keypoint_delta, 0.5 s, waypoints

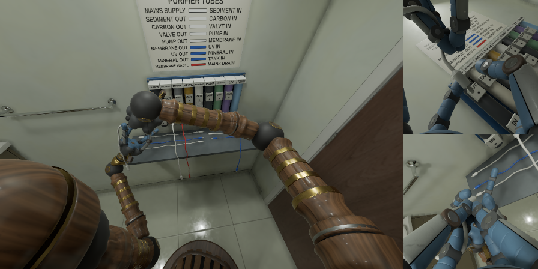R -267 394 499, -40 67 62, 17 72 -67, 5, tips 0 -8 182, 7 5 183, 0 17 175, -7 5 182. L -289 452 528, 60 -61 51, 79 34 -52, 28, tips 0 24 179, 143 0 160, 0 -24 179, -146 0 158. Base. Head 15 44. Camera 1586, 0 70 72, 100 0 0

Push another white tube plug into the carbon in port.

R500500500501504497499496503t500516491i478496488m499494497r519495488 L488494490500514516507517512t500500500i510500487m500500500r500500500 B500500500 E499500
